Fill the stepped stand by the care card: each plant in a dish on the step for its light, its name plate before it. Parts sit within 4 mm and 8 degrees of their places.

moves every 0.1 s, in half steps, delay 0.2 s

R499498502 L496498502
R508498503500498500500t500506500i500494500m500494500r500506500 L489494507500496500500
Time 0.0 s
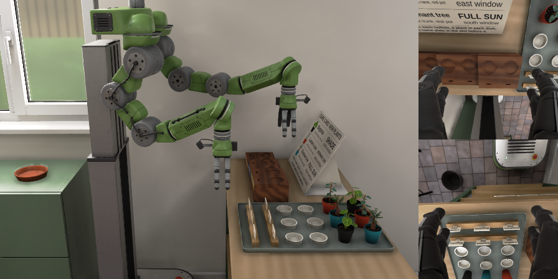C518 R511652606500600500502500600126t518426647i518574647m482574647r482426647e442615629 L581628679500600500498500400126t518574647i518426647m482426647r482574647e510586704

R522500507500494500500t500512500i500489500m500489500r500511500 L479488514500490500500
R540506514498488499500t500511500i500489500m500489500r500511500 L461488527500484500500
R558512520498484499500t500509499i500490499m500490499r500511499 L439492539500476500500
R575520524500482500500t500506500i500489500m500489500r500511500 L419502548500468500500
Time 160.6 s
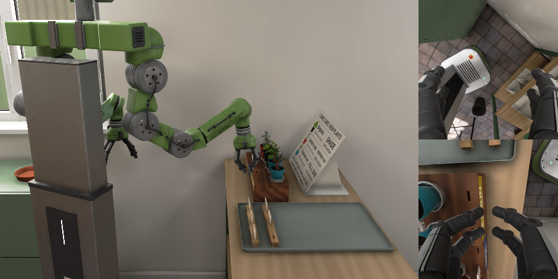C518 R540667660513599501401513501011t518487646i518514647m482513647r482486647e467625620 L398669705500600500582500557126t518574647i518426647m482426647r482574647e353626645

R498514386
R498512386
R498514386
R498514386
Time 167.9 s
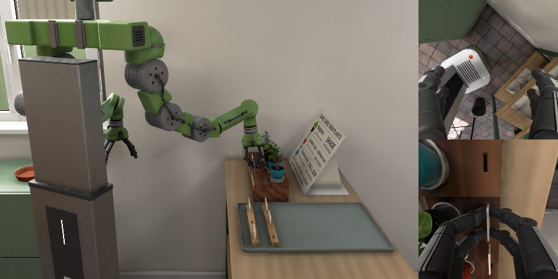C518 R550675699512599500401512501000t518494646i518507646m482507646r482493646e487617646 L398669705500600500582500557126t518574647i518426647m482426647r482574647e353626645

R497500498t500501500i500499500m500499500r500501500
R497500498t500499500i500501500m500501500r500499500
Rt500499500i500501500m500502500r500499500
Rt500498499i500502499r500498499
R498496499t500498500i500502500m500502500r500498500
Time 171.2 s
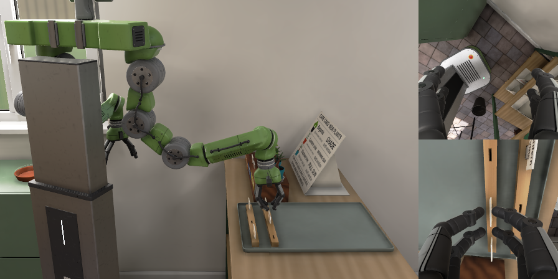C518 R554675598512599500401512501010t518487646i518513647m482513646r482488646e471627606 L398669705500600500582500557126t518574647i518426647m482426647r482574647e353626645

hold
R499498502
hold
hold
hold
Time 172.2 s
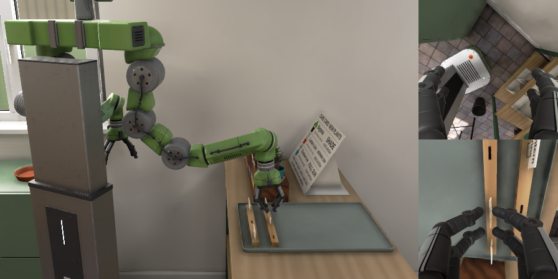C518 R554679598512599500401512501013t518485646i518514647m482514646r482486646e471629606 L398669705500600500582500557126t518574647i518426647m482426647r482574647e353626645

R498518499
hold
hold
hold
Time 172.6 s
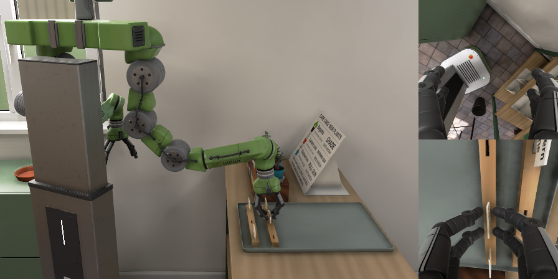C518 R554685599512599500401512501013t518486646i518514647m482514646r482486646e470630606 L398669705500600500582500557126t518574647i518426647m482426647r482574647e353626645

R497500500t500504500i500495500m500496500r500504500
R497502500
Rt500505500i500495500m500496500
R498500499t500504500i500495500m500495500r500504500
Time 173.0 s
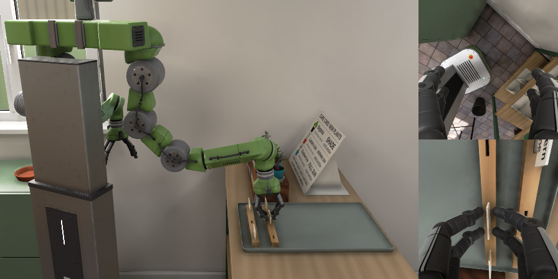C518 R554685599512599500401512501007t518489646i518511647m482512646r482488646e470630606 L398669705500600500582500557126t518574647i518426647m482426647r482574647e353626645

Rt500504500i500495500r500504500
R498496499t500505500i500495500m500495500
R497484500t500501500i500498499m500499500r500500501
R497470500t500506497i500490495m500491496r500508496
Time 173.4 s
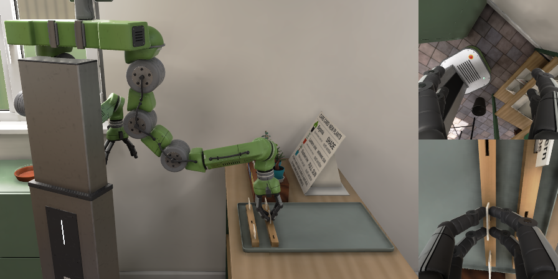C518 R554685598512599500401512501000t518492647i518508648m482508647r482491647e470630606 L398669705500600500582500557126t518574647i518426647m482426647r482574647e353626645

R498456503t500512494i500481490m500483491r500517492
R496448512t500516491i500476486m500478487r500523487
R487446536500500497500i500477487m500479488r500521488
R480446561r500520489
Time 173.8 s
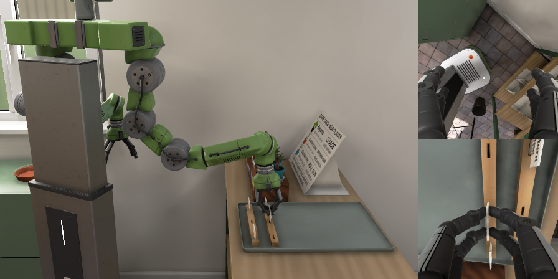C518 R554678600513599500401513501000t518493646i518507646m482506646r482493646e470628606 L398669705500600500582500557126t518574647i518426647m482426647r482574647e353626645

R470450583500500497500m500480489
R464454594
R461460602
R463466606503500500500
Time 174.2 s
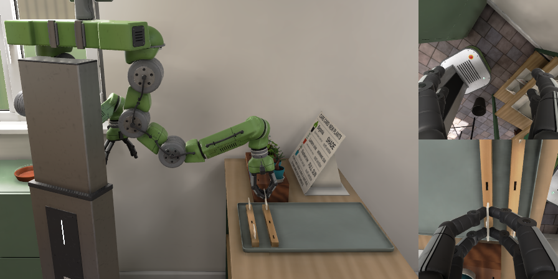C518 R549667615515599499401515501000t518493646i518506646m482506646r482493645e466627610 L398669705500600500582500557126t518574647i518426647m482426647r482574647e353626645

R467474609
R473478611
R482482613
R489488614503500502500
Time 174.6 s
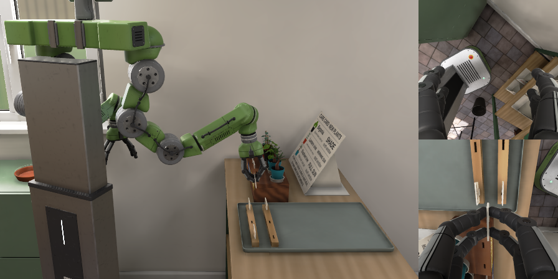C518 R542661638516599500401516501000t518493646i518506646m482506646r482493645e464626614 L398669705500600500582500557126t518574647i518426647m482426647r482574647e353626645

R502492614
R513494610
R523498600502500501500
R529500586500500503500
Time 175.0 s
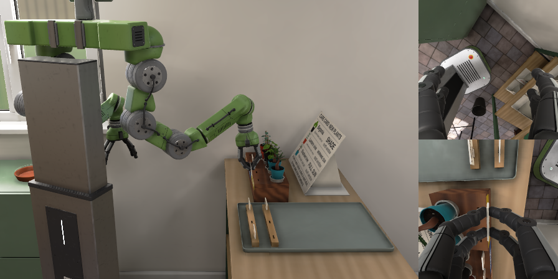C518 R543660661514599500401514502000t518493646i518506646m482506646r482493645e472624623 L398669705500600500582500557126t518574647i518426647m482426647r482574647e353626645

R528500568
R526502548502498501500
R519504530502500501500
R513504516
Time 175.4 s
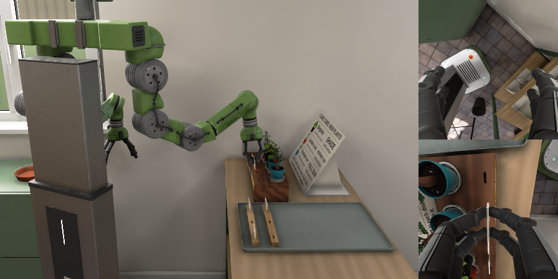C518 R548661676512599499401512501000t518493646i518506646m482506646r482493645e481620633 L398669705500600500582500557126t518574647i518426647m482426647r482574647e353626645

hold
R500500500
Re499488502
hold
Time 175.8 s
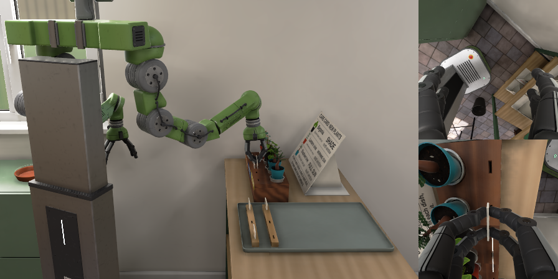C518 R550661678512599500401512502000t518493646i518506646m482506646r482493645e483619635 L398669705500600500582500557126t518574647i518426647m482426647r482574647e353626645

hold
R492506497500498500500
R488516496
R490522497
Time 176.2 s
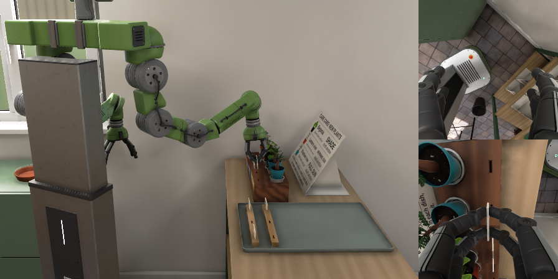C518 R550661679512599500401512502000t518493646i518506646m482506646r482493645e483618634 L398669705500600500582500557126t518574647i518426647m482426647r482574647e353626645

R496520499
R500520500
R503520500
R501518498
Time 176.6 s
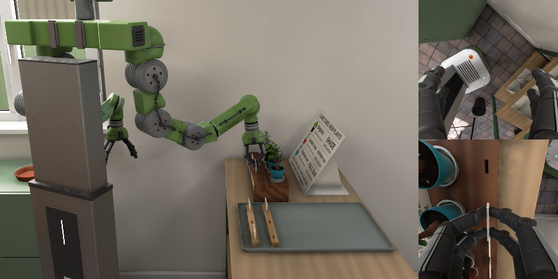C518 R549667678512599500401512501000t518493646i518507646m482506646r482493645e481621634 L398669705500600500582500557126t518574647i518426647m482426647r482574647e353626645

R501512498
hold
hold
hold
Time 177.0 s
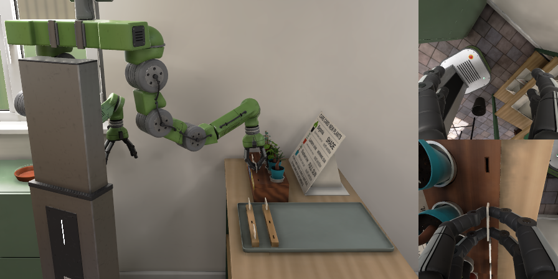C518 R550670678512599500401512501000t518493646i518506646m482506646r482493645e481622634 L398669705500600500582500557126t518574647i518426647m482426647r482574647e353626645

hold
hold
R500498497
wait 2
R498500496t500508496i500488494m500490495r500510495
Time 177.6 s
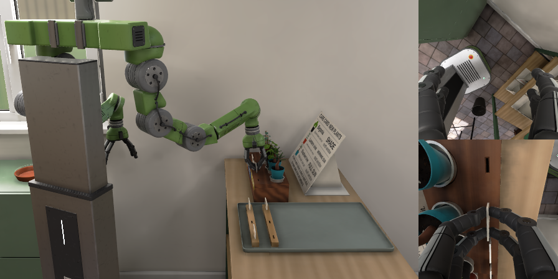C518 R550670678512599500401512501000t518493646i518507646m482506646r482493645e481622633 L398669705500600500582500557126t518574647i518426647m482426647r482574647e353626645

R497500498t501500500i500499500m500499500r500501500
R497500498t500499500i500501500m500501500r500499500
Rt500499500i500501500m500501500r500499500
Rt500499499i500502499m500502499r500498499
R497496498t500498500i500502500m500502500r500498500
